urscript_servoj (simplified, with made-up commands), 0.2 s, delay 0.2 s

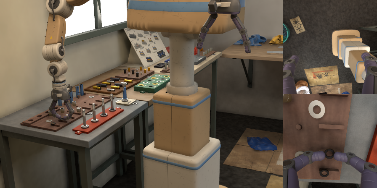R joints 39 60 -107 74 -24 -9 7, 203 -492 11, 0 0 -100, -11 99 0, 15, tips 0 -17 130, 0 15 130. L joints 117 48 -102 133 -84 19 -95, 294 285 415, 0 0 -100, 0 -100 0, 126, tips 0 75 146, 0 -74 147. Torso joints 731. Base. Camera 1383 713 641, -79 -53 -30, -54 84 -3
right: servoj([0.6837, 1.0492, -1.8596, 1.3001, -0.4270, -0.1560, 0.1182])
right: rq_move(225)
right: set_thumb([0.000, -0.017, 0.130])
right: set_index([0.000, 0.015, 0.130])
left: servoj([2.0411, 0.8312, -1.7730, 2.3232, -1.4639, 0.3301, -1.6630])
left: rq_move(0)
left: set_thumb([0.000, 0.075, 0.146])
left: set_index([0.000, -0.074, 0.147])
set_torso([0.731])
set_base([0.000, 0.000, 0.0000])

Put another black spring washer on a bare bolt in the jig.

right: servoj([0.7260, 1.1663, -1.8403, 1.5704, -0.4930, -0.3018, 0.1680])
right: rq_move(255)
right: set_thumb([0.000, -0.013, 0.128])
right: set_index([0.000, 0.011, 0.128])
left: servoj([2.0414, 0.8318, -1.7728, 2.3243, -1.4639, 0.3300, -1.6625])
set_base([0.000, 0.000, 0.0002])
